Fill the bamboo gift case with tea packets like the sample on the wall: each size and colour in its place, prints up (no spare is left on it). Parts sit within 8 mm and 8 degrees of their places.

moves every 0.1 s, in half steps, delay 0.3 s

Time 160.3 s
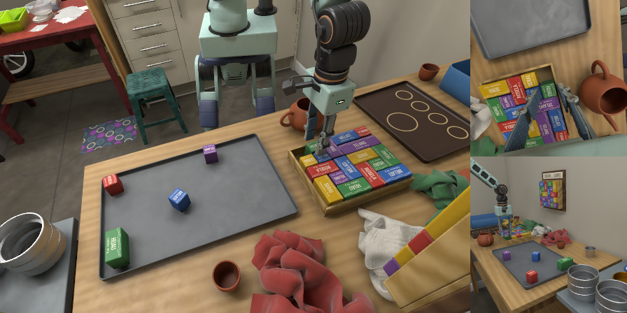C549 R541620364500600500468500595044e516497430

R430474502502504500500
R412484504502504500500
R400494505500504500500
R396496504500504500500
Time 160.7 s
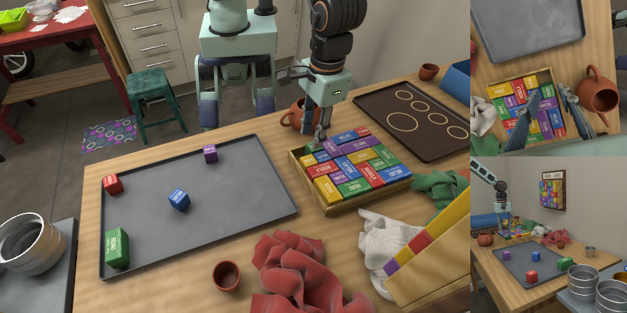C549 R536614364499600500469500595044e513493432

R396498504500506500500
R398500503500506500500
R400500503500504500500
R398502505500504500500
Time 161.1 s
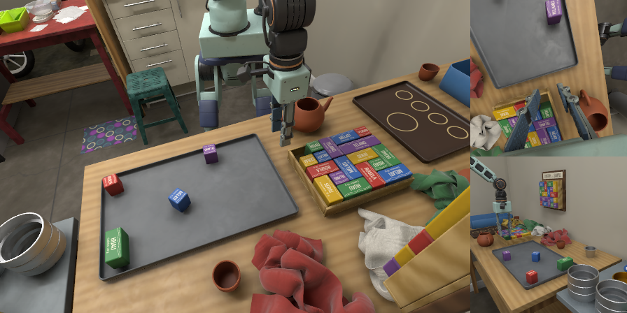C549 R516611365500600500472500596044e504488434

R398504505500506502500
R400504503500506502500
R412508502
R430510502500502500500
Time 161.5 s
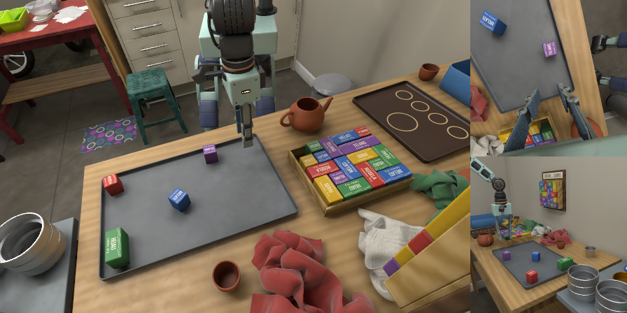C549 R494611366501600500475500597044e494486435

R454512501
R476512501500502500500
R490508501
hold
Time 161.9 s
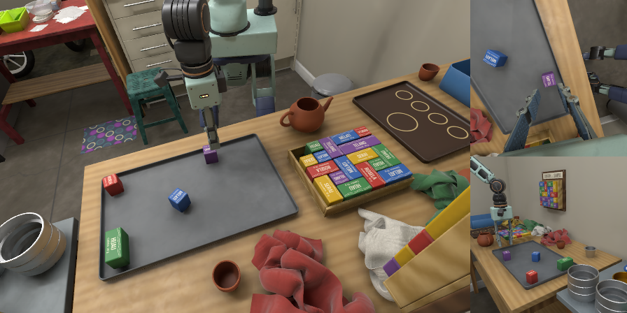C549 R474613367501600500478500598044e487487434

hold
hold
R502508500
R504518500500498502500
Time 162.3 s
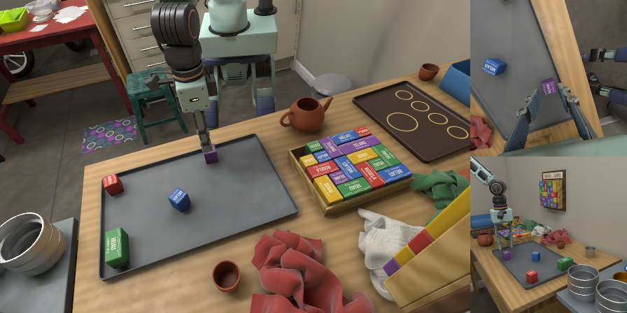C549 R471615367501600500479500598044e485488433

R504528500
R502532500
R500530502
R500522500500498500500
